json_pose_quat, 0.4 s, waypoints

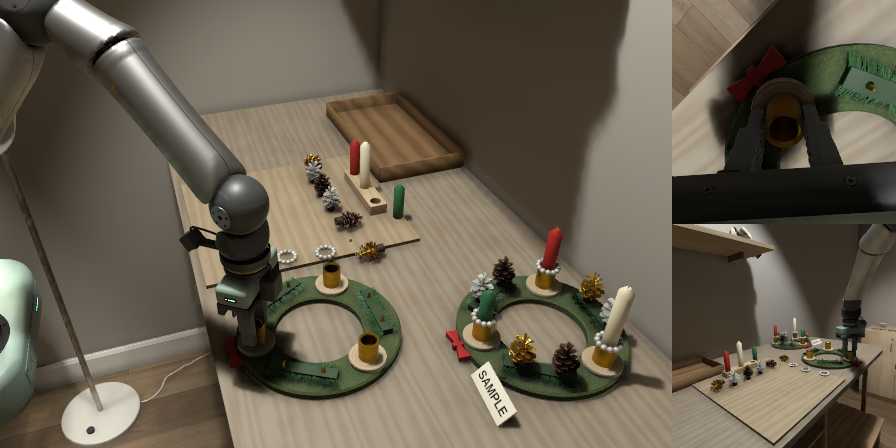R 474 -118 933, 0 1 -100, 60 80 0, 30. Camera 387 -767 1572, 26 78 -57, 94 -33 -1
{"arm": {"position": [0.474, -0.118, 0.933], "rotation": [0.001, -0.315, -0.949, -0.003], "gripper": 0.030}}

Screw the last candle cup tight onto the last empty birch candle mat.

{"arm": {"position": [0.473, -0.119, 0.934], "rotation": [0.001, -0.323, -0.946, -0.002], "gripper": 0.039}}
